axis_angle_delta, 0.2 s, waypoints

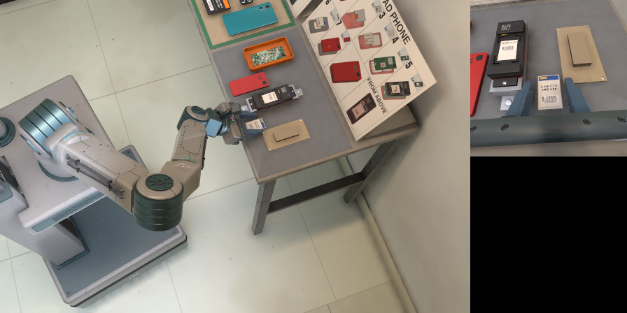R 549 -165 16, 78 -17 -61, -21 -98 0, 45. Base. Camera 158 -659 1397, 20 30 -93, 85 -52 1

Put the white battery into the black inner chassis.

position: 0.0 0.0 0.0; gripper: 2.9
base: 0.0 0.0 0.0
